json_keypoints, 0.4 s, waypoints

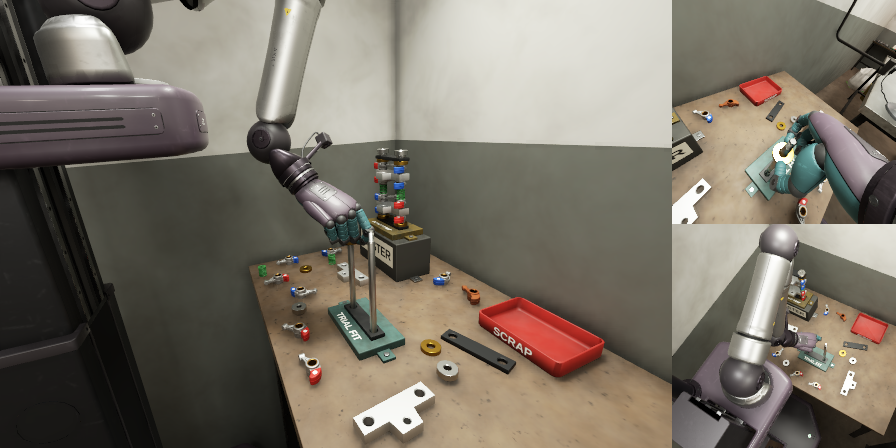R 375 -19 161, 28 13 -95, 42 -91 0, 17, tips 17 23 107, 18 67 108, 6 45 65, -10 43 57, -22 41 52. Base. Camera 165 -512 372, 33 89 -30, 93 -36 -6
{"arm": {"points": [340.9, -33.9, 275.0, 366.7, -1.7, 160.8, 382.3, -35.6, 160.8], "thumb": [17.1, 23.5, 106.9], "index": [17.8, 67.0, 108.3], "middle": [6.2, 44.7, 64.7], "ring": [-9.9, 42.7, 57.2], "little": [-21.6, 41.5, 51.9]}, "base": [0.0, 0.0, 0.000]}

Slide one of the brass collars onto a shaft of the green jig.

{"arm": {"points": [341.1, -33.8, 185.1, 370.1, -8.4, 70.9, 379.4, -28.7, 70.9], "thumb": [16.8, 25.4, 105.4], "index": [18.5, 61.7, 105.9], "middle": [6.3, 44.7, 64.8], "ring": [-9.9, 42.7, 58.2], "little": [-21.9, 41.7, 52.0]}}
